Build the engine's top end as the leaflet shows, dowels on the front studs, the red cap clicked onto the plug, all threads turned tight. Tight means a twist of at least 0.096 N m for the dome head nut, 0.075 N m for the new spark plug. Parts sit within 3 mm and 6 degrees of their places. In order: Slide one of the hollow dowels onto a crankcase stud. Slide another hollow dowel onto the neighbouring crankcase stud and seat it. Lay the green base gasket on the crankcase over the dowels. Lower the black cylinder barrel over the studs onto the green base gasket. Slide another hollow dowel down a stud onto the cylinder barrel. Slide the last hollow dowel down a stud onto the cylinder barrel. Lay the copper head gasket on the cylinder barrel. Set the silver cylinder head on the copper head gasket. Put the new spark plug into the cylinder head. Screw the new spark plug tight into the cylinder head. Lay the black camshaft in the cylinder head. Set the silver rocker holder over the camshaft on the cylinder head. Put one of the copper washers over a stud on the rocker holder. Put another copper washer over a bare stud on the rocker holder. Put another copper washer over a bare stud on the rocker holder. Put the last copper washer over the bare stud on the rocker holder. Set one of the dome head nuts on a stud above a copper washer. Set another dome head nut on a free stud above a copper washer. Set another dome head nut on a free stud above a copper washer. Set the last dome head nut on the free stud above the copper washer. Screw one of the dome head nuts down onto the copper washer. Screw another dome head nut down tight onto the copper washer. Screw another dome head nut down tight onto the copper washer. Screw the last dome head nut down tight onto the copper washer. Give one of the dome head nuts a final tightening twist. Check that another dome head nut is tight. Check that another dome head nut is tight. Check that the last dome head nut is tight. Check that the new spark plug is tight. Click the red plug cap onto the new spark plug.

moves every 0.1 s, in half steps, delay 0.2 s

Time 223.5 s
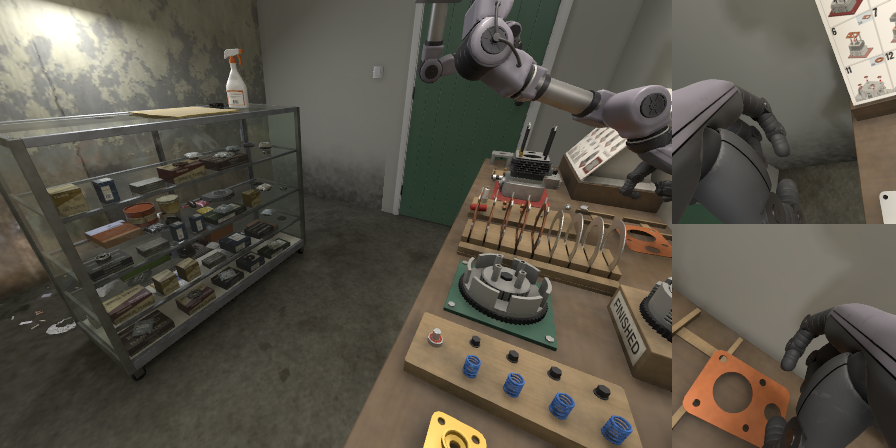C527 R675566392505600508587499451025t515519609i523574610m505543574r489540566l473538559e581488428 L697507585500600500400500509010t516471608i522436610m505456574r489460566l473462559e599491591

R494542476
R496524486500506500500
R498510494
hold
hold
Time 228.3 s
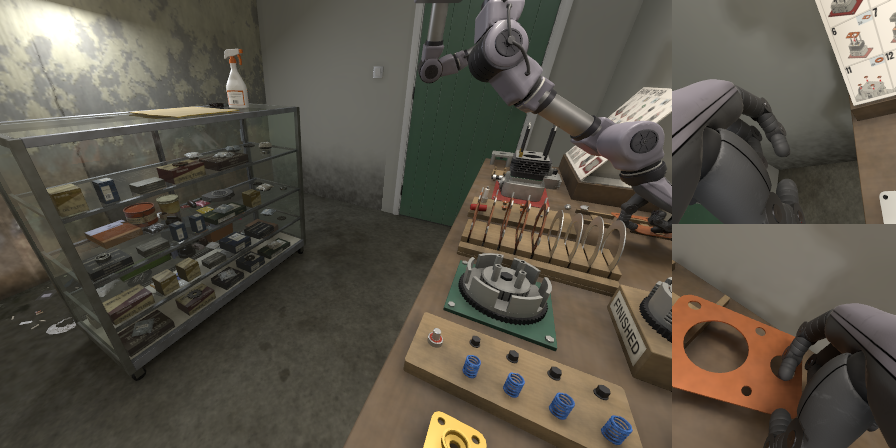C527 R671575388501600507588503453014t514525609i522564610m505544566r488541558l473539553e585488427 L697507585500600500400500509010t516471608i522436610m505456574r489460566l473462559e599491591

R476446520498456522500
R474440524500448522500
R474440522502444518500
R474442522506440516500
R476446520508440514500
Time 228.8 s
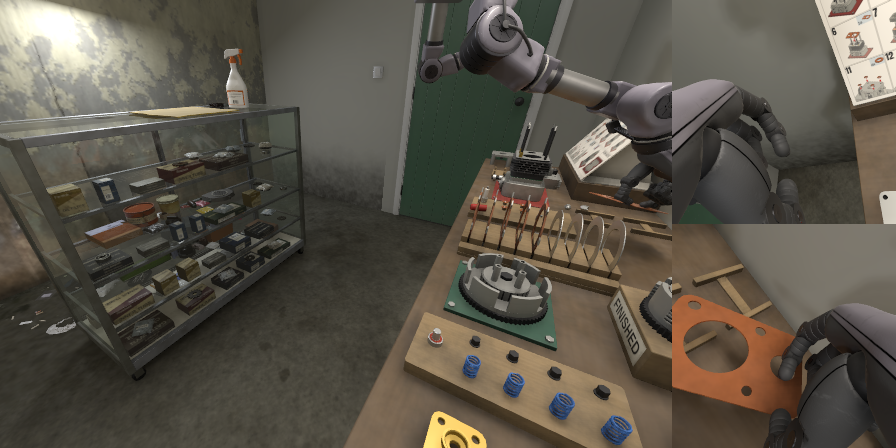C527 R665562393482598501598518487014t514525609i522564610m505544566r488541558l473539553e578485421 L697507585500600500400500509010t516471608i522436610m505456574r489460566l473462559e599491592

R476448520508440512500
R476452520510438508500t503509497m500500499l500501500
R478454518512438506500
R478454516512438504500
R478454516514438502500
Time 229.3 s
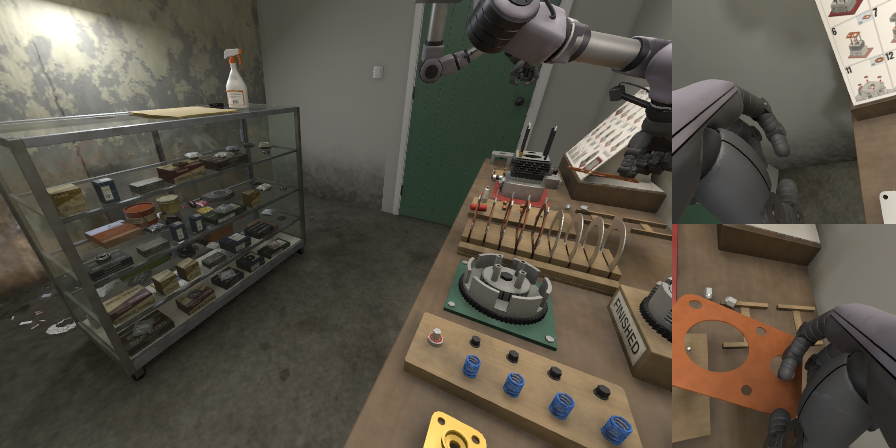C527 R657547398473596493584527547014t515525609i522564610m505545565r488541558l472540553e574474405 L697507585500600500400500509010t516471608i522436610m505456574r489460566l473462559e599491592

R478456514514438500500
R480458514516440500500
R480460514516440498500
R480460512518442496500
R480464510518444496500
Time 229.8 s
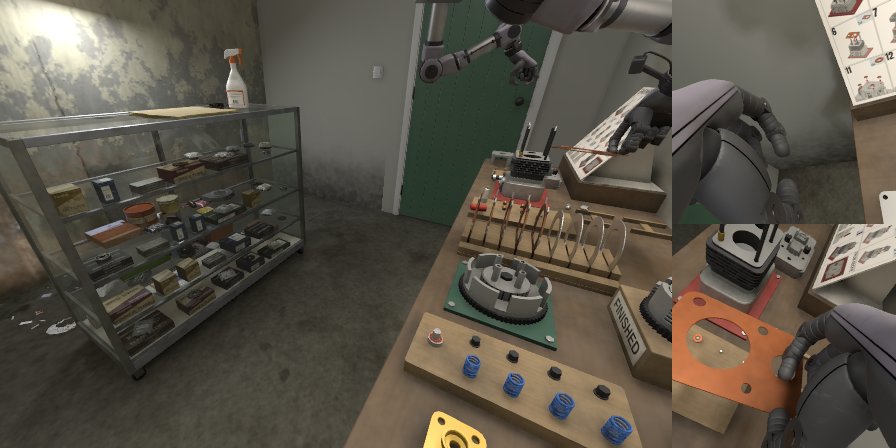C527 R651535403479597490543518588014t516525609i522564610m505544565r488541558l472540553e576464395 L697507585500600500400500509010t516471608i522436610m505456574r489460566l473462559e599491592

R484466510518446496500
R486470510516452496500
R488472506514458496500
R488478504512466498500
R492484504510474500500
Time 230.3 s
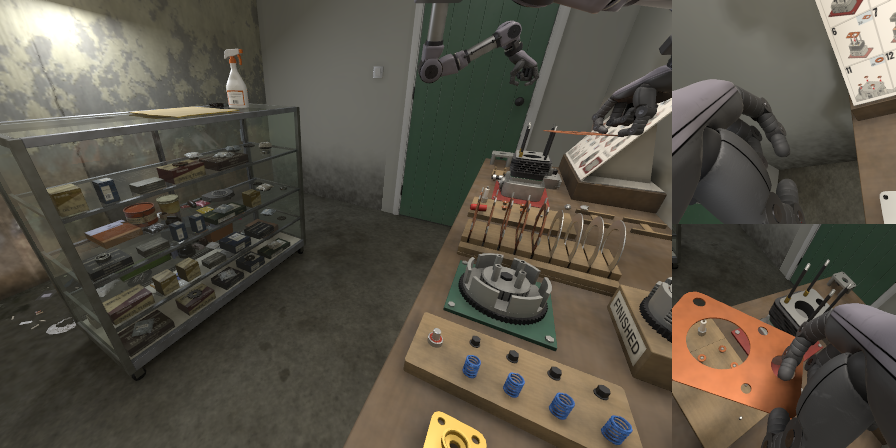C527 R647527406486599496501504600014t516525609i522564610m505544565r488541558l472540553e579461391 L697507585500600500400500509010t516471608i522436610m505456574r489460566l473462559e599491591

R494490504506484500500
R496494504502490500500
R498496500
hold
hold
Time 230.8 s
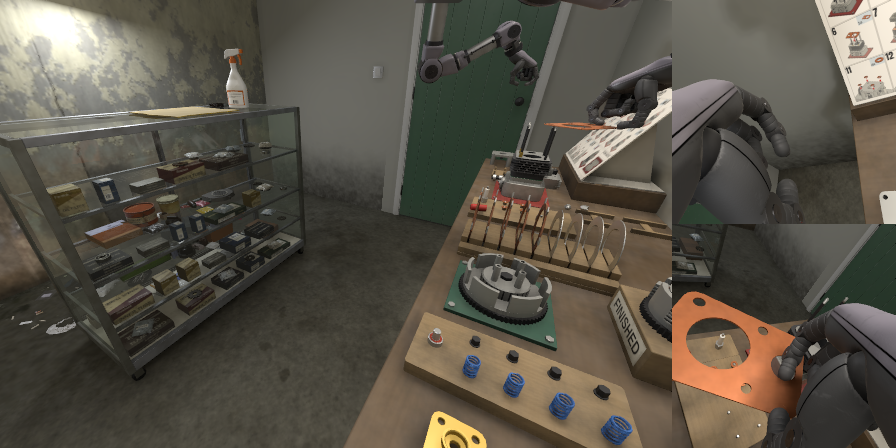C527 R645524407488599499483498598014t516525609i522564610m505544565r488541558l472540553e581461391 L697507585500600500400500509010t516471608i522436610m505456574r489460566l473462559e599491591

hold
hold
B498501507
B495504518
B491507532
Rt500509497 B487510543
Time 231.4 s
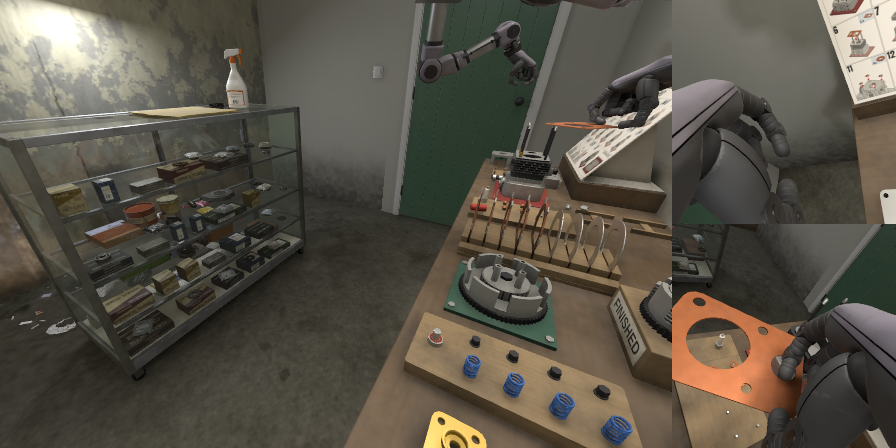C527 R647524407488599499482499598014t516525609i522564610m505544565r488541558l472540553e582461391 L696507586500600500400500507010t516471608i522436610m505456574r489460566l473462559e599491592

R500500502 B484513554
B481514562
B479515568
B478516574
B477517577
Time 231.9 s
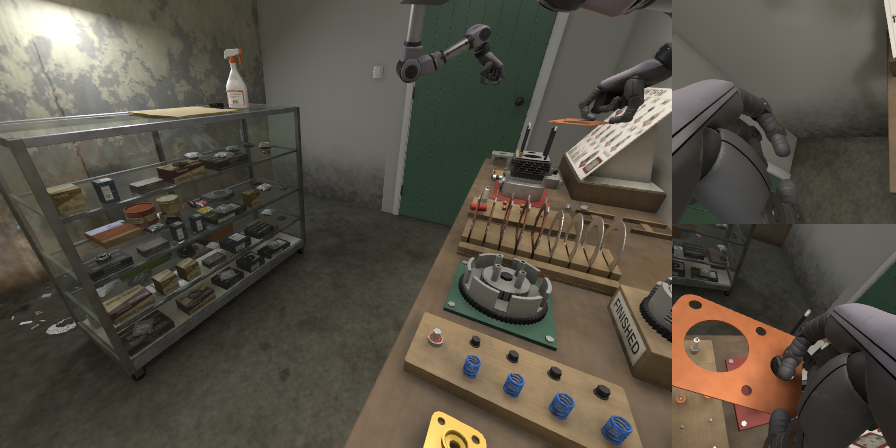C527 R659524431488599496461499592014t514525609i522564610m505544565r488541558l472540553e600461402 L669507616500600499401500485010t516471608i522436610m505456574r489460566l473462559e571491601

B477517576
B478516573
B480514567
B483513560
B485512552
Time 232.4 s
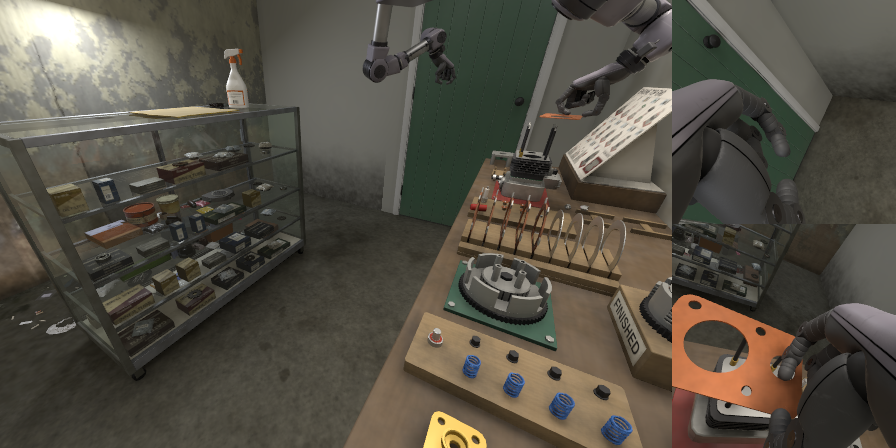C527 R667524462489599493439498579014t514525609i522564610m505544565r488541558l472540553e616461416 L629507643500600499408500461010t516471608i522436610m505456574r489460566l473462559e543491604

B488509541
B492506528
B496503514
hold
R500500500502500501500
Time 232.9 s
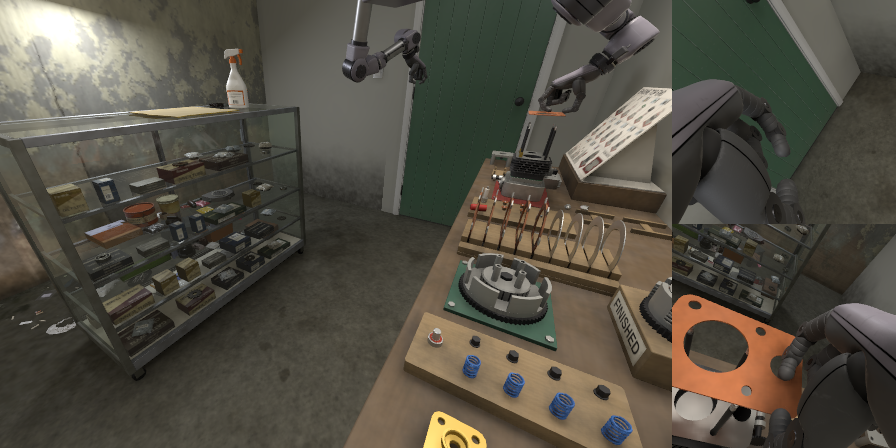C527 R668524481490599492427499569014t514525609i522564610m505544565r488541558l472540553e626461429 L602507654500600500415500447010t516471608i522436610m505456574r489460566l473462559e520491601

hold
Rt502508498i499489494
hold
hold
R498508499t502507498i499492496
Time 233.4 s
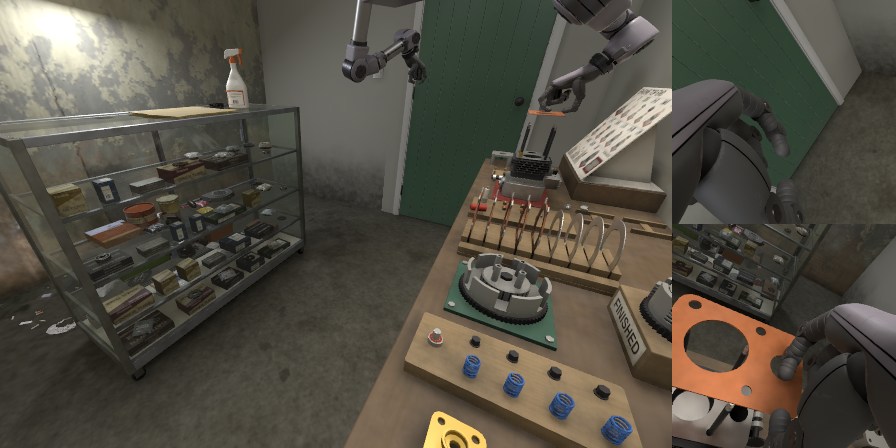C527 R668524481490599493427498568014t515525609i522564610m505544565r488541558l472540553e626461430 L602507654500600500415500447010t516471608i522436610m505456574r489460566l473462559e520491601

R497516498t502505499i500494497m500500501r500500501l500499501
R497520498500502500500t502505498m500499503r500500502l500499502
R500518497
R500510497
hold
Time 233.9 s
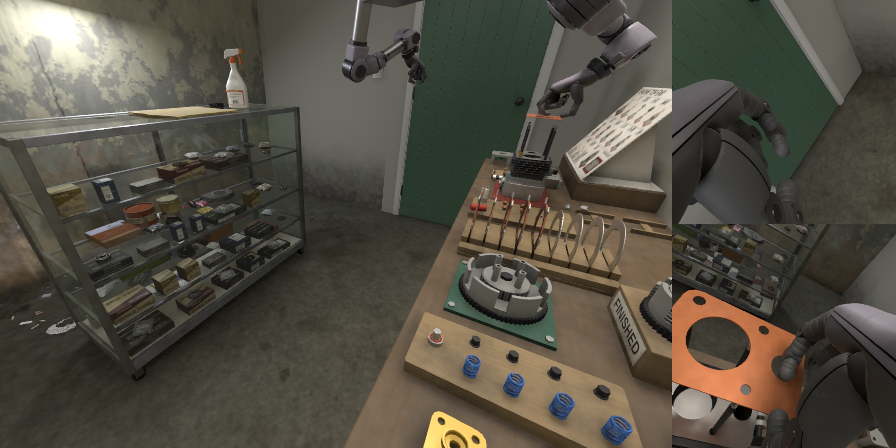C527 R668527481490599493428498569014t516524609i522564610m505544567r488541560l473539554e625463431 L602507654500600500415500447010t516471608i522436610m505456574r489460566l473462559e520491601

R500500500
hold
hold
R500504500500498497500
R500508500498494496500
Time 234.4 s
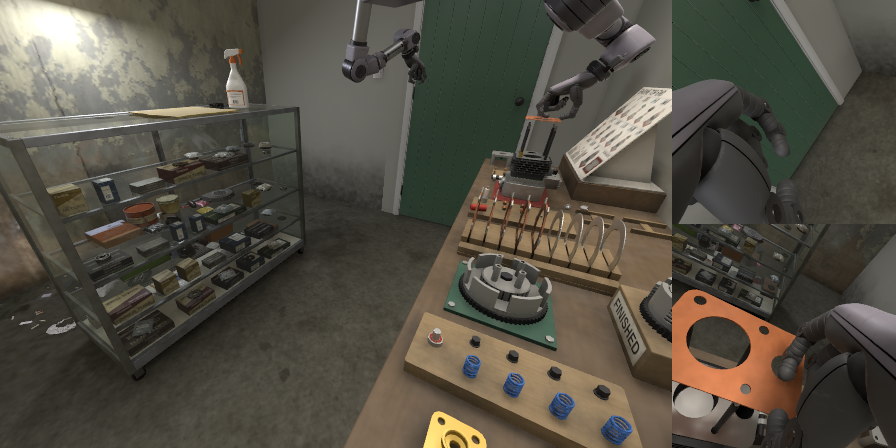C527 R668528481490599493428498569014t516524609i522564610m505543568r488542560l473539555e624464432 L602507654500600500415500447010t516471608i522436610m505456574r489460566l473462559e520491601

R499510502499492494500
R500510503499492494500
R500512500
R500514500
R500514500
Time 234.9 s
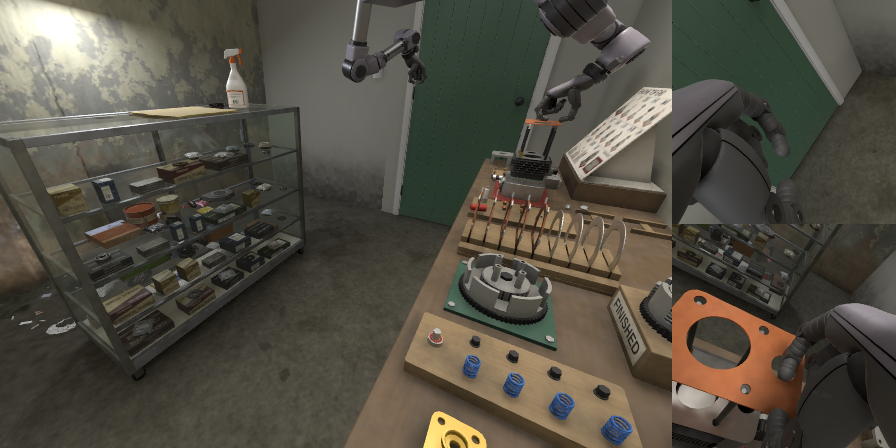C527 R668531481494599492424501565014t516524609i522564610m505543568r488542560l473539555e623466433 L602507654500600500415500447010t516471608i522436610m505456574r489460566l473462559e520491601

R500512500
R500512500
R500514500t500505498m500500501r500499501l500500501
R500518500
R500524500
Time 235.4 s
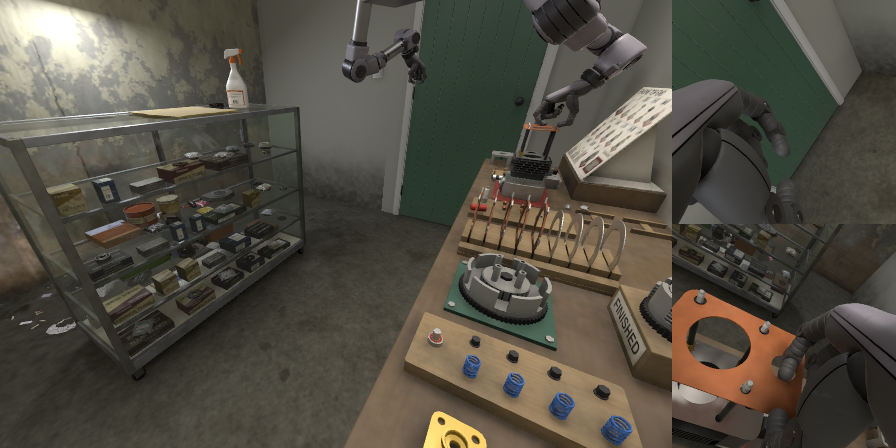C527 R668534481495599491424501565014t516524609i522564610m505543568r488541560l473539555e622469436 L602507654500600500415500447010t516471608i522436610m505456574r489460566l473462559e520491601

R500538500
R500550500
R500554500
R500550500
R500536500
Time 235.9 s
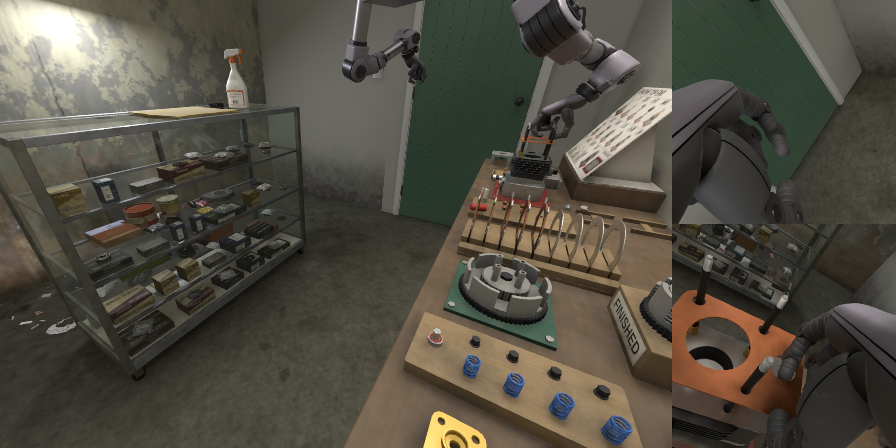C527 R668544481494599492424501565014t515525609i522564610m505543569r489541561l473539555e620475442 L602507654500600500415500447010t516471608i522436610m505456574r489460566l473462559e520491601

R500522500
R500514500
R500510500
R500510500
R500510500
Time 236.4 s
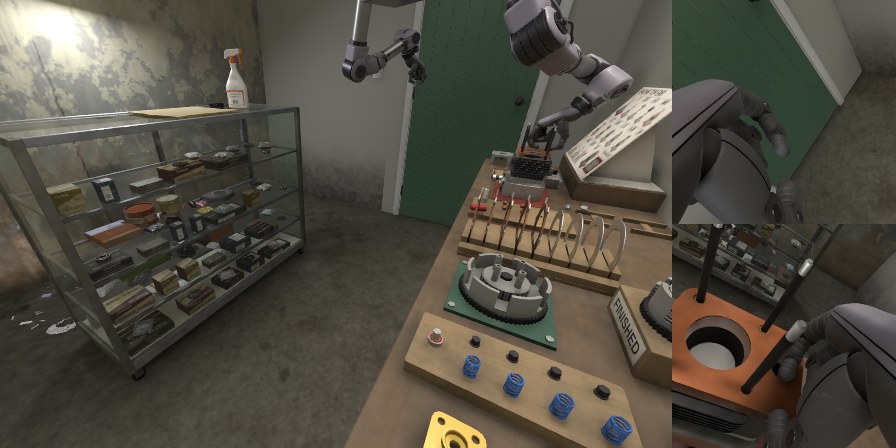C527 R668552481494599491424501565014t515525609i522564610m505543569r489541561l473539555e619479449 L602507654500600500415500447010t516471608i522436610m505456574r489460566l473462559e520491601

R500510500
R500508500
R501506498
R501504498
Rt501505498i500495498
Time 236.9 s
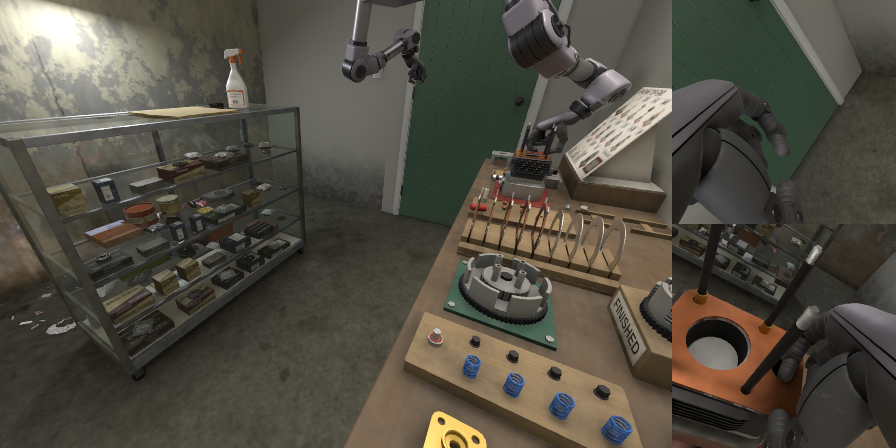C527 R668555481494599491424501565013t515525609i522563609m505543569r489541561l473539555e619480451 L602507654500600500415500447010t516471608i522436610m505456574r489460566l473462559e520491601

Rt500504499
R503500500t500504499i500495499m500500499r500501499l500500499
Rt500504499i499494498
Rt500504499
Rt500499500i500499499m500500501r500500501l500500501
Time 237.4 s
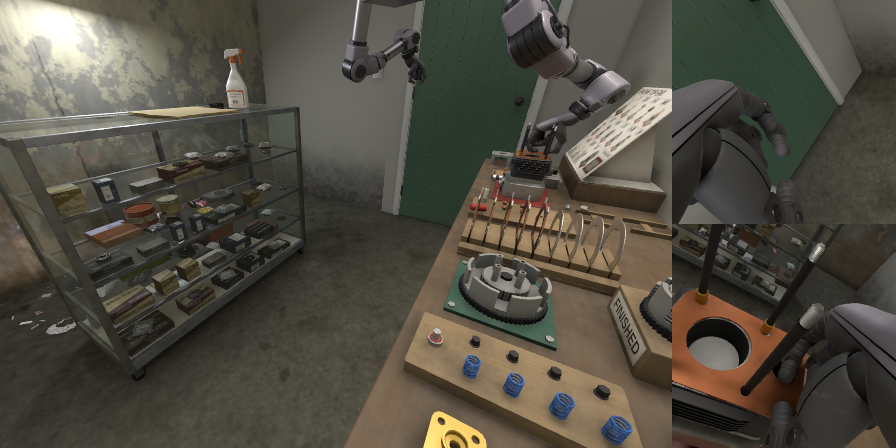C527 R667555481494599492424501565006t516531607i522561609m505544568r488541560l473539555e619481451 L602507654500600500415500447010t516471608i522436610m505456574r489460566l473462559e520491601

Rt500493502i501507501m500500504r500499504l500499503
Rt500488501i501512501m500500506r500499505l500499504
Ri501511501r500499504l500499504
hold
Ri500502500
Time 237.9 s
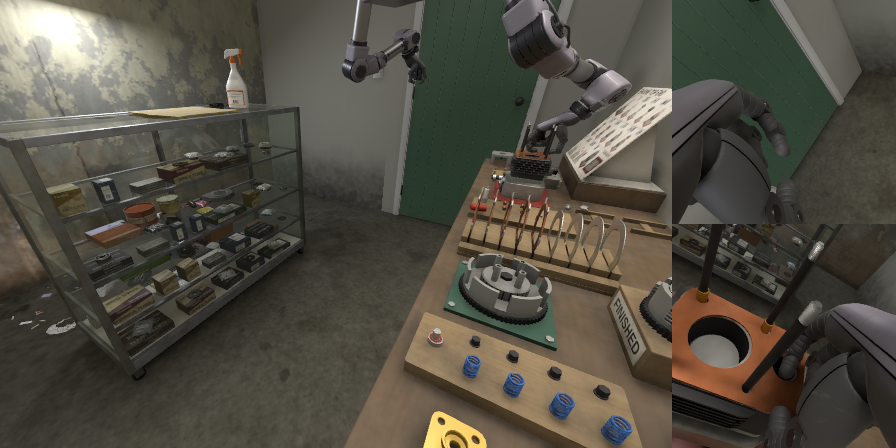C527 R668555481495599491424501565017t516524608i523569609m505543573r489540565l473538558e619480451 L602507654500600500415500447010t516471608i522436610m505456574r489460566l473462559e520491601

hold
R500498500
R500490500
R500480500
R503476502497504498500
R507478508494512498500
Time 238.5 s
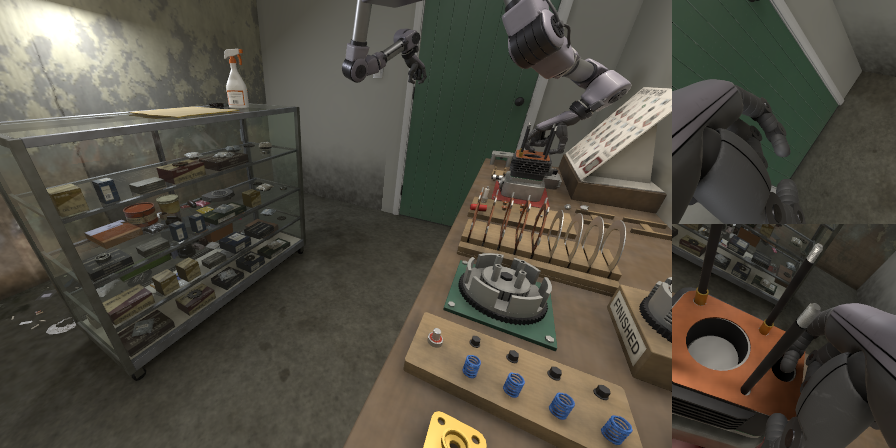C527 R668554481495599491424501565022t516521608i523573609m505543574r489540566l473538560e619480450 L602507654500600500415500447010t516471608i522436610m505456574r489460566l473462559e520491601

R513486515490520497500
R520494520485526493500
R526500528482536491500
R531502532479544491500
R534500534476548489500
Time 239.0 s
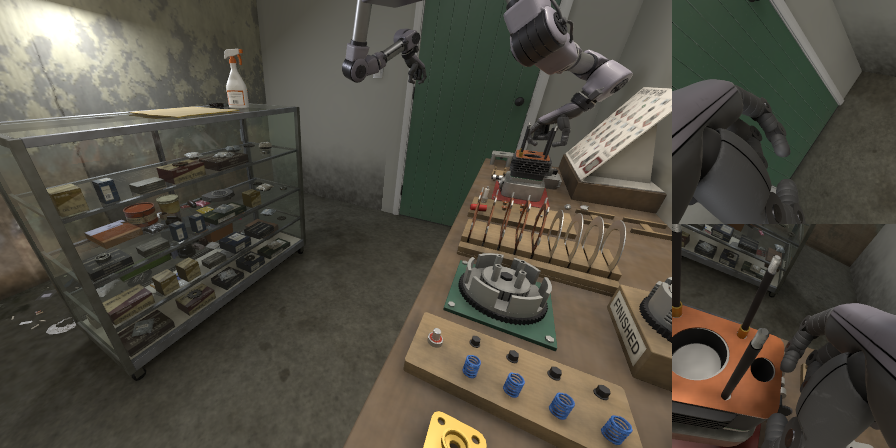C527 R671550483496599484434509574022t516521608i523573609m505543574r489540566l473538560e619480449 L602507654500600500415500447010t516471608i522436610m505456574r489460566l473462559e520491601

R538500539475552486500
R539502541478556486500
R542502540481558485500
R544504541482558484500
R542506540486558482500
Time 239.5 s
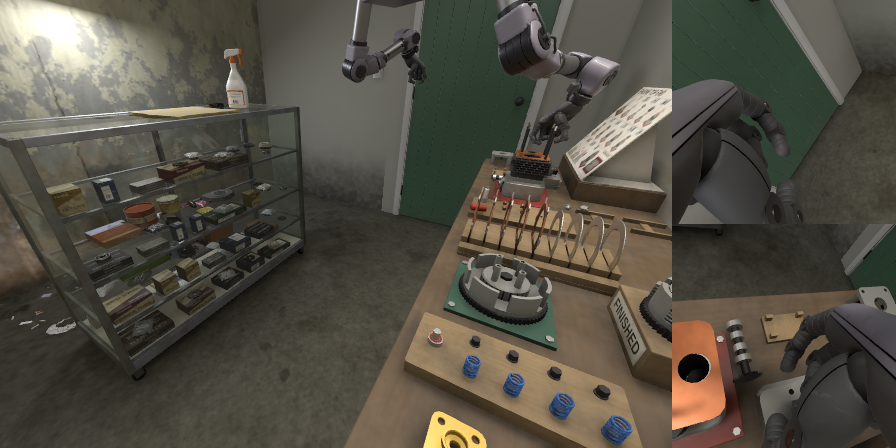C527 R680550492494594466476532592022t516521608i523573609m505543574r489540566l473538560e618485460 L602507654500600500415500447010t516471608i522436610m505456574r489460566l473462559e520491601

R542512540490558480500
R545514540492558478500
R545516540494556478500
R545516540500554477500
R537516534502546478500
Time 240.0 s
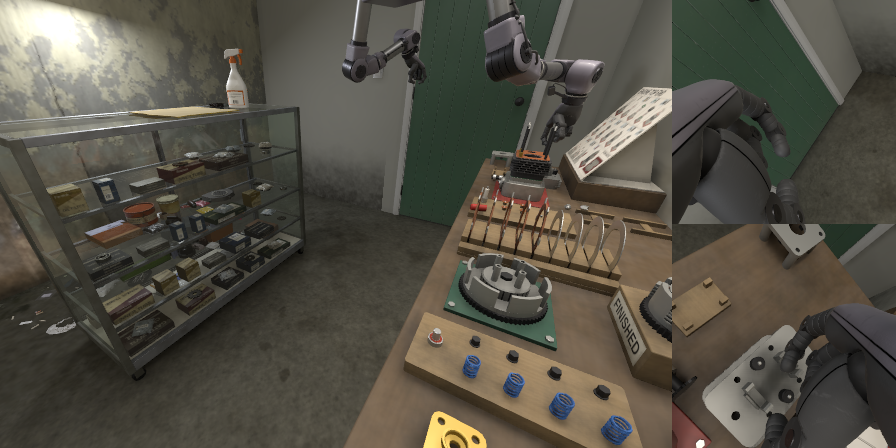C527 R693552504487591460538542582022t516521608i523573609m505543574r489540566l473538560e617489478 L602507654500600500415500447010t516471608i522436610m505456574r489460566l473462559e520491601

R532514530503540480500
R526510525503532482500
R519508518503524487500
R513506513502516491500
R508504506502510494500
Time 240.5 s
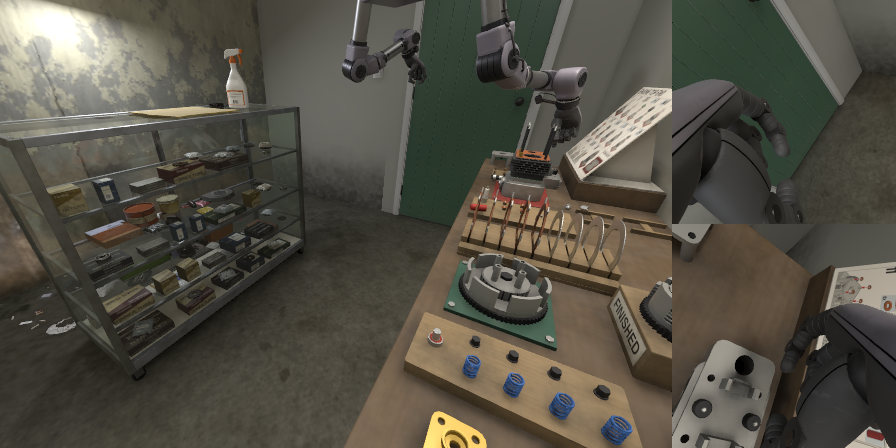C527 R702555512489593466571531563022t516521608i523573609m505543574r489540566l473538560e617490486 L602507654500600500415500447010t516471608i522436610m505456574r489460566l473462559e520491601

hold
R500502500
hold
hold
hold
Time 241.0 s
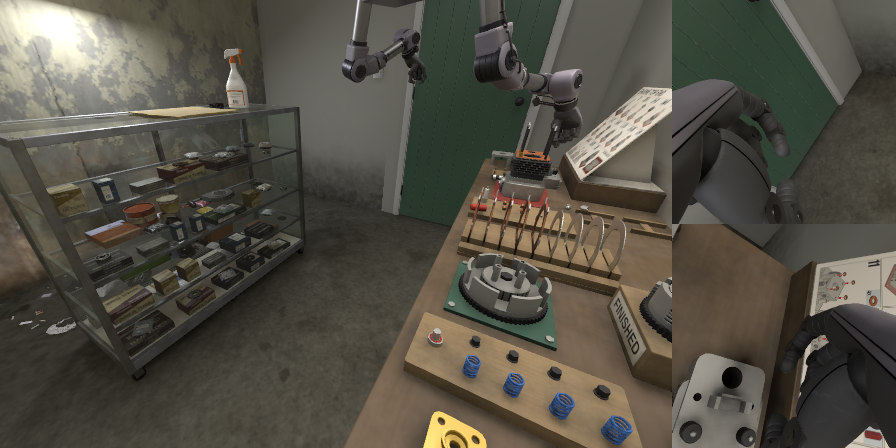C527 R704556514490594469578527557022t516521608i523573609m505543574r489540566l473538560e616490488 L602507654500600500415500447010t516471608i522436610m505456574r489460566l473462559e520491601

Rt500498504i500503506m500500505
Rt499490512i501514514m500505523
Rt499477515i502525515m500523542
Rt500473510i502524508m500555543
Rt500478503i502517501m500556527
Rm500537507
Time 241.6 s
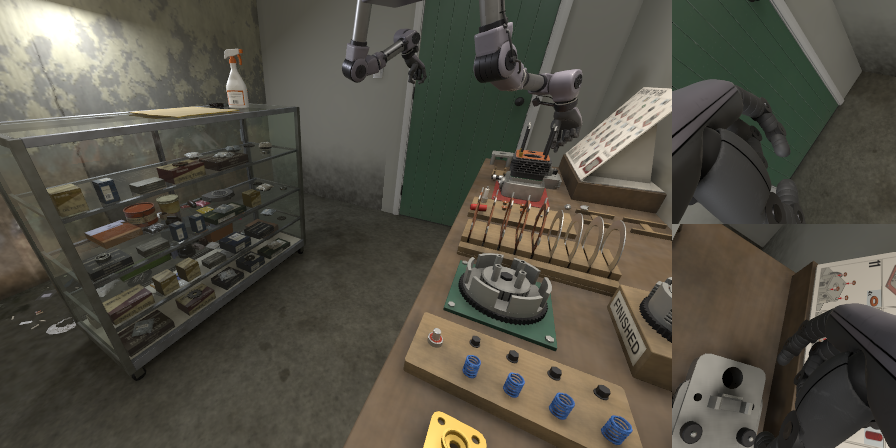C527 R704556514490594469578527557055t515505623i525594625m505555609r489540566l473538560e616490488 L602507654500600500415500447010t516471608i522436610m505456574r489460566l473462559e520491601

Rt500495499m500516500
Ri500501500
hold
B501501498
B503505493
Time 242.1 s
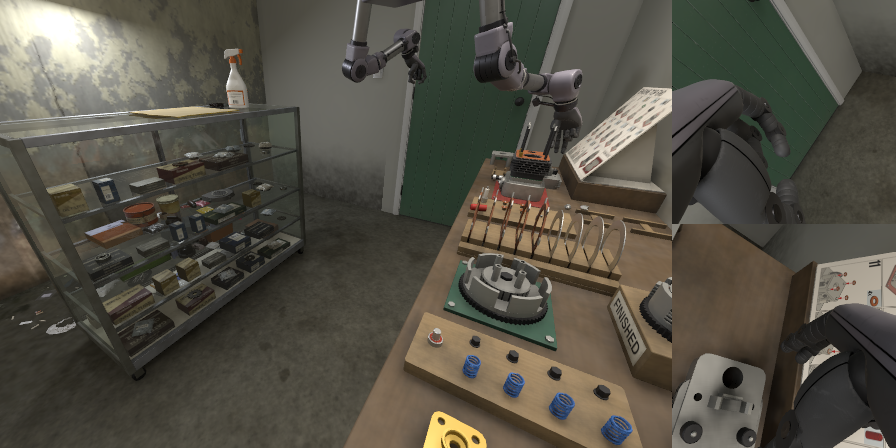C527 R704556514490594469578527557096t515488623i526606624m505606625r489540566l473538560e616490488 L602507654500600500415500447010t516471608i522436610m505456574r489460566l473462559e520491601

B507513484
B512521474
B517528464
B521535456
B525540449
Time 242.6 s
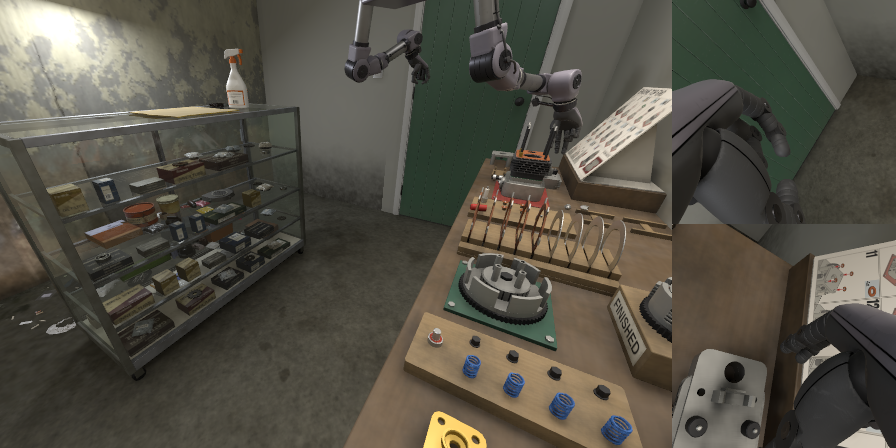C527 R703557512488594469581527552096t515488623i526605625m505606626r489540566l473538560e614490491 L609507658500600500412500452010t516471608i522436610m505456574r489460566l473462559e523491608

B529546441
B531551435
B533553432
B536556427
B538558424
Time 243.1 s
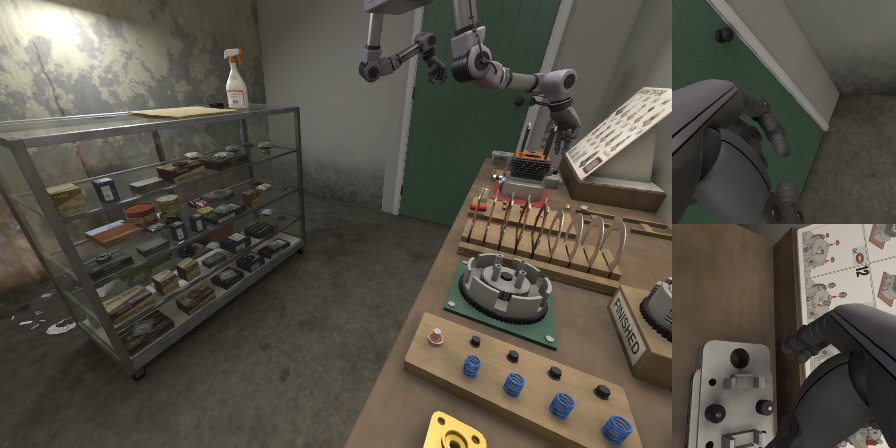C527 R696557509481594473591527532096t515488623i526605625m505606626r489540566l473538560e605490510 L640507673500600500403500474010t516471608i522436610m505456574r489460566l473462559e546491646

B537558424
B538559423
B537557427
B536556427
B533552432
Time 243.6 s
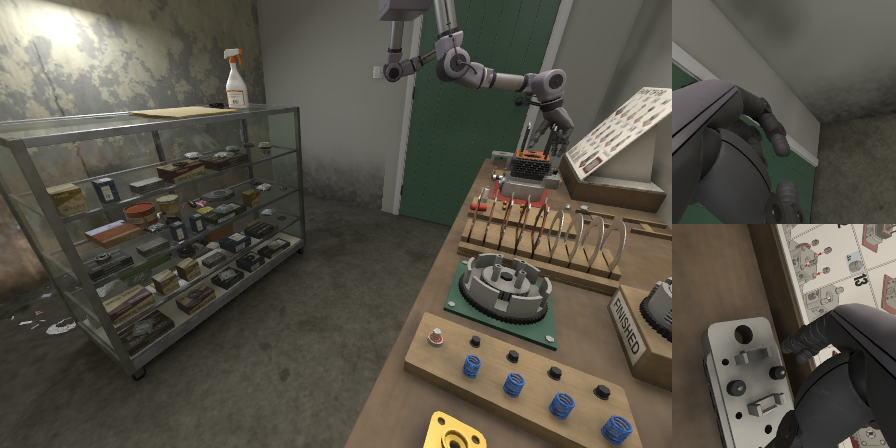C527 R688557507475595479596527507096t515488623i526605625m505606626r489540566l473538560e600490529 L676507680500600500400500500010t516471608i522436610m505456574r489460566l473462559e575491675

B531549436
B527544444
B524538450
B520532458
B516527466
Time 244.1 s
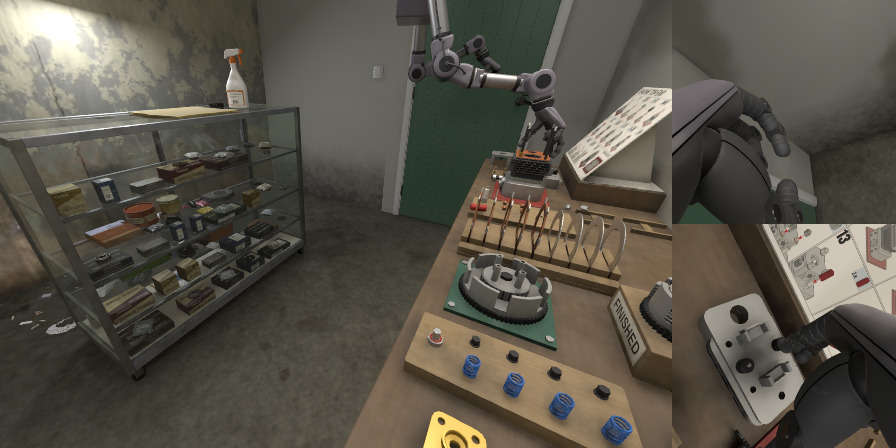C527 R681557507471595486595527482096t515488623i526605625m505606626r489540566l473538560e602490553 L714507677500600500403500526010t516471608i522436610m505456574r489460566l473462559e619491701

B511520475
B507513484
hold
hold
hold
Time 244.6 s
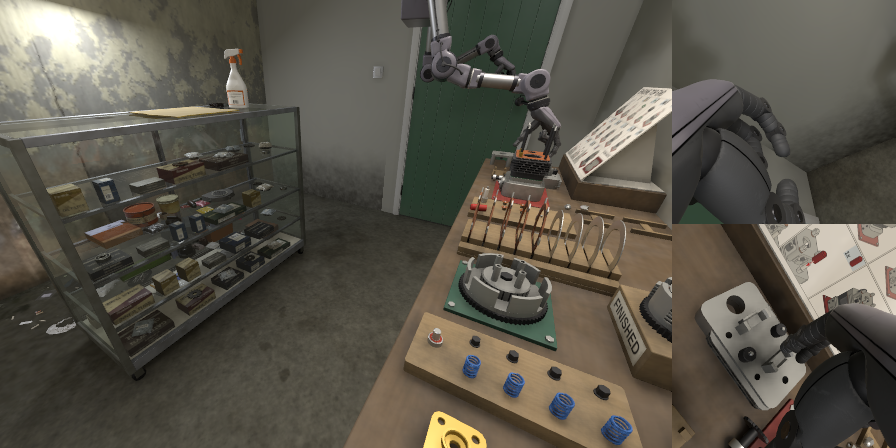C527 R678556507469594488593527474096t515488623i526605625m505606626r489540566l473538560e603490560 L725507674500600500406500534010t516471608i522436610m505456574r489460566l473462559e632491705

hold
hold
hold
hold
R506502500500502498500t500508502i500496501m500497500
R512506499499506494500i499495501m500495500
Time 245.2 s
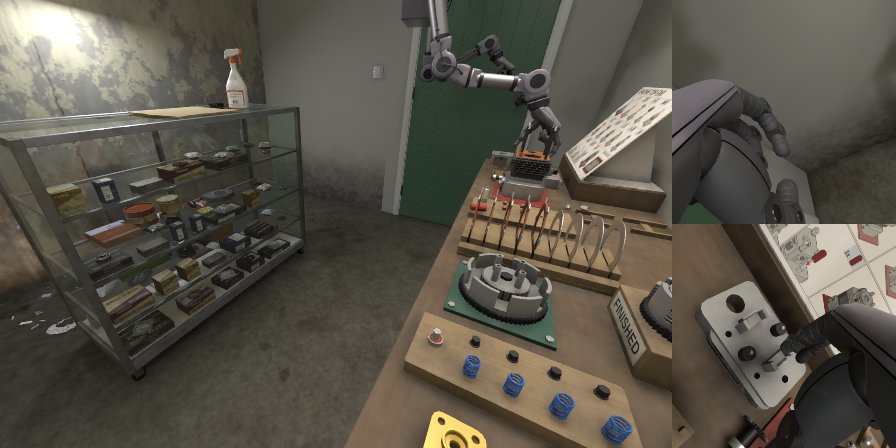C527 R678556507469594488593527474096t515488623i526605625m505606626r489540566l473538560e603490560 L725507674500600500406500534010t516471608i522436610m505456574r489460566l473462559e632491706

R522510499499510488500t500507501i500496500
R533514500498514482500i500501499m500496500
R545520499497520478500m500496500
R551524499496524474500m500496500
R547522499496522476500
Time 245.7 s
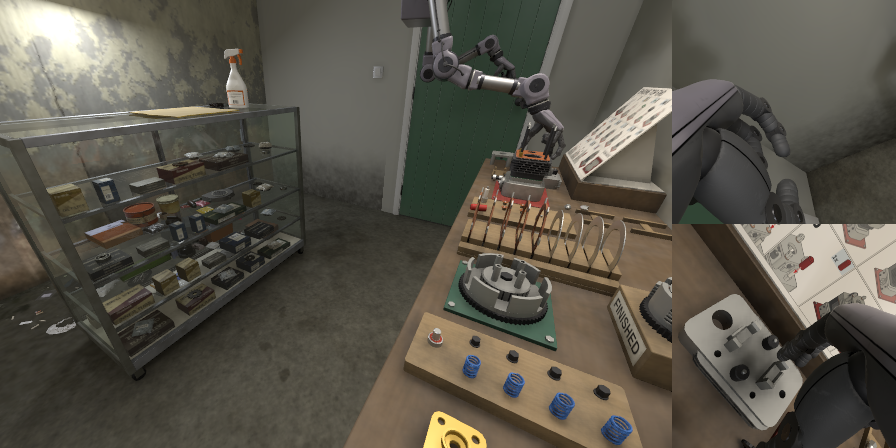C527 R686560507480597490592515463086t515496624i525595627m505600625r489540566l473538560e607490562 L725507674500600500406500534010t516471608i522436610m505456574r489460566l473462559e632491706

R539518499495518479500
R527512499496512484500t500505501i501506499m500498500l500500499
R515508502498508490500t500501500i501507498m500500499l500500499
R508504500t500499500i500503498m500501500l500500499
Ri500498499m500501500l500500501
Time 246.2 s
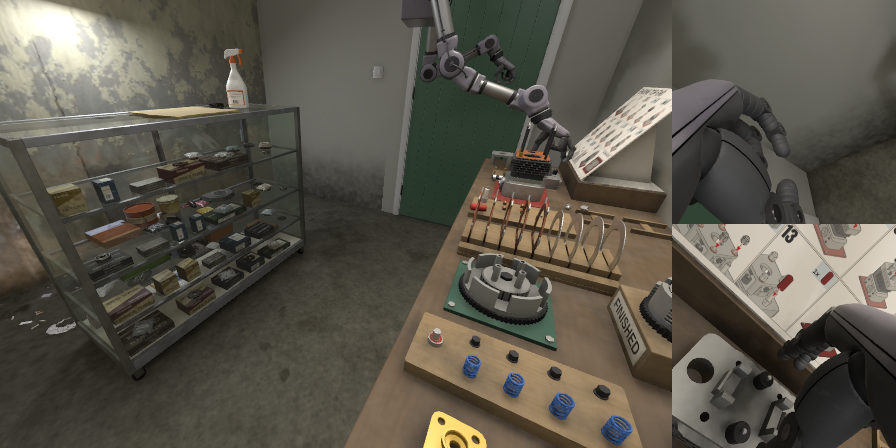C527 R695564507495599489586499450084t515499625i525600626m505596625r489540566l473538559e612489564 L725507674500600500406500534010t516471608i522436610m505456574r489460566l473462559e632491706

Rt500501500i500499500m500499500l500500501
Rt500499500i500498500m500499500
hold
Rt500499500m500501500
hold
R498500499
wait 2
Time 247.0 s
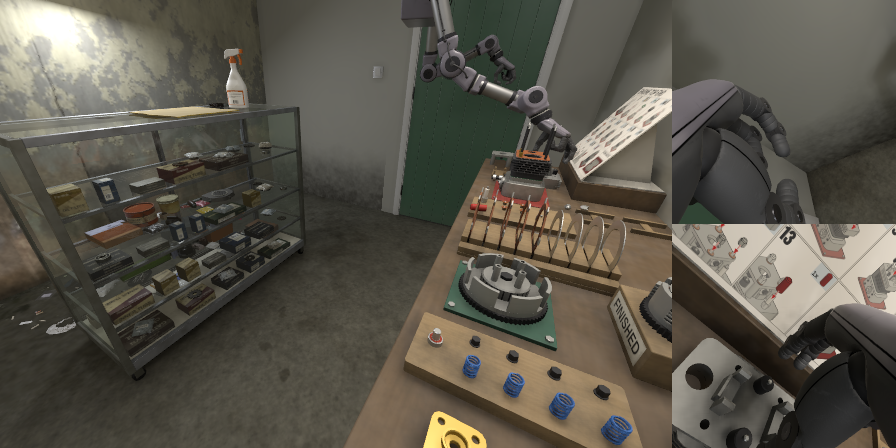C527 R696564507495599488586498449086t515496625i525597625m505597625r489540566l473538560e613489564 L725507674500600500406500534010t516471608i522436610m505456574r489460566l473462559e632491706

hold
R500508500
R500516500
R502524500
R501532498502500500500
R501528498
